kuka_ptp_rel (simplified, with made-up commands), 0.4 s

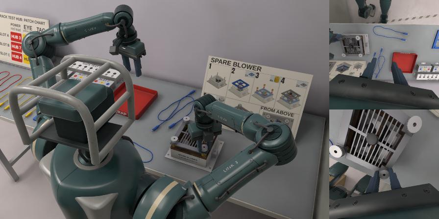R joints 114 28 -114 108 -73 73 18, 416 -89 109, 0 1 -100, 81 -59 -1, 25. L joints 147 41 -117 95 -48 100 -132, 398 209 354, 1 -1 -100, 0 100 -1, 42. Torso joints 365. Base. Camera -224 -486 968, 56 50 -66, 62 -78 -7

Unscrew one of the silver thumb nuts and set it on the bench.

R: PTP_REL {A1 -3.07, A2 1.22, A3 3.72, A4 0.27, A5 -2.55, A6 2.66, A7 -43.64}
R: GRIP(17.6)
